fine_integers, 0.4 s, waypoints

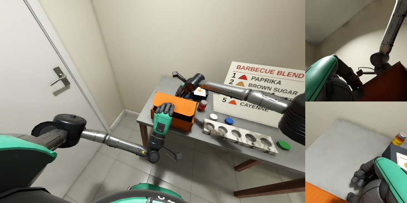R 641 -5 82, -4 36 -93, 98 -15 -9, 19, tips 15 30 124, 21 65 125, 4 65 125, -13 65 122, -27 68 109. L 443 15 175, 99 -17 -4, -4 1 -100, 1, tips 15 -36 124, 19 -52 125, 5 -52 125, -13 -51 122, -28 -49 109. Base. Head 14 41. Camera 100 20 533, 70 18 -69, 24 -97 -1
64058,-499,8212,-21542,-18277,-2979,1930,1540,3046,12400,2074,6489,12507,400,6464,12511,-1276,6484,12188,-2739,6752,10941,44333,1542,17530,-11502,13646,-13090,114,1533,-3601,12414,1920,-5181,12526,457,-5250,12521,-1298,-5093,12199,-2768,-4894,10944,0,0,0,2460,7220

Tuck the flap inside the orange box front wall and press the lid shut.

64007,-451,8117,-21474,-18338,-2938,2384,1546,2590,12495,2073,6433,12500,423,6392,12442,-1278,6478,12191,-2702,6719,10936,43848,1421,15530,-13306,15678,-11551,779,1517,-3219,12368,1950,-5759,12482,454,-5821,12552,-1311,-5804,12279,-2763,-5526,10938,-19,28,6,2436,7216
